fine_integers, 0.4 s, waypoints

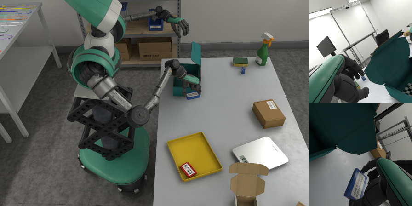R 526 -78 877, 6 -27 -96, 96 27 -1, 47, tips 15 5 125, 15 89 126, 6 45 62, -10 43 56, -22 41 51. L 477 377 977, 41 -44 -80, -70 40 -59, 28, tips 15 -25 125, 21 -68 125, 4 -68 126, -13 -69 121, -27 -71 109. Base. Camera 440 -1217 1917, -8 71 -70, 100 5 -6
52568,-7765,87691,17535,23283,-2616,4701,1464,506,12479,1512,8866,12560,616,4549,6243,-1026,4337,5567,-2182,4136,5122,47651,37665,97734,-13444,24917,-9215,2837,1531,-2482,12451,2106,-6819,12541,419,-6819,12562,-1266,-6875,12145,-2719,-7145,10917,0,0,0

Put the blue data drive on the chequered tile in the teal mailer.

47900,3405,88307,10949,26820,-1651,3155,1601,2150,12395,1605,7270,12491,618,4556,6244,-1053,4281,5560,-2137,4136,5140,47631,37634,97757,-13441,24915,-9220,2825,1534,-2484,12455,2104,-6816,12543,420,-6817,12565,-1269,-6933,12150,-2705,-7127,10961,10,-14,-1
